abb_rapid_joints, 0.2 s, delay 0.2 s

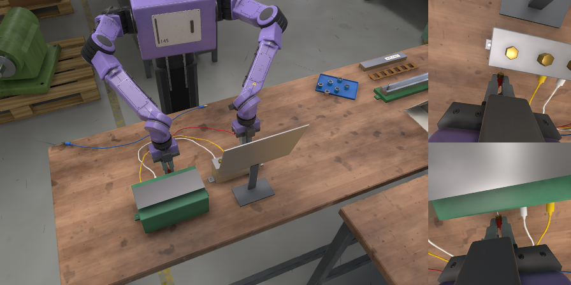R joints 106 16 46 64 -43 -65 46, 658 -156 63, 18 2 -98, 13 -99 0, 12. L joints 107 20 49 72 -45 -72 68, 615 152 63, 8 1 -100, 12 -99 0, 12. Torso joints 782. Base. Camera 1410 -174 1069, -63 16 -76, 25 97 -1
T_ROB_R: MoveAbsJ [106.2,16.4,45.9,63.6,-43.2,-65.0,45.9], vmax, fine, tool0;
T_ROB_R: g_MoveTo 12.2;
T_ROB_L: MoveAbsJ [107.4,19.9,49.0,71.9,-44.9,-71.8,67.8], vmax, fine, tool0;
T_ROB_L: g_MoveTo 12.3;
Set_torso [782.2];
Set_base [0.0,0.0,0.0];

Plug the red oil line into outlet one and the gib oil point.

T_ROB_R: MoveAbsJ [104.7,15.0,46.5,60.0,-42.0,-66.2,44.6], vmax, fine, tool0;
T_ROB_R: g_MoveTo 0.0;
T_ROB_L: MoveAbsJ [106.0,18.4,49.3,67.8,-44.2,-72.2,65.9], vmax, fine, tool0;
T_ROB_L: g_MoveTo 0.0;
